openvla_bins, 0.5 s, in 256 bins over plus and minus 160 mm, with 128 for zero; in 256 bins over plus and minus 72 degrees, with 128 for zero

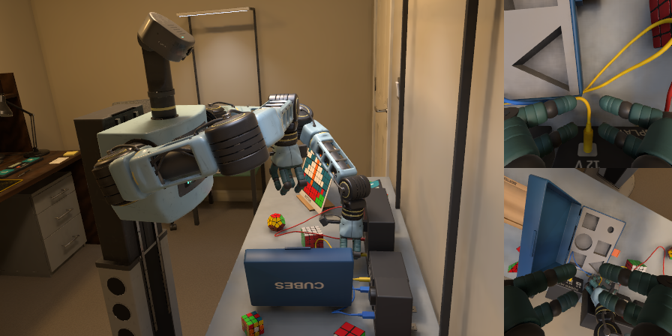R 91 66 1061, 8 95 32, -24 -29 93, 23, tips 19 -20 109, 19 19 109, -19 20 109, -19 -20 109. L 284 263 1233, 0 94 33, 19 -33 93, 23, tips 19 19 109, 19 -19 109, -19 -19 109, -19 20 109. Base. Camera 701, -8 -94 -32

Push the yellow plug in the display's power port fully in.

128 128 128 128 128 128 52 128 128 128 128 128 128 128 128 128 128 128 128 128 129 128 128 128 128 15 128 121 128 128 135 128 128 135 128 128 121 128 128 128 128
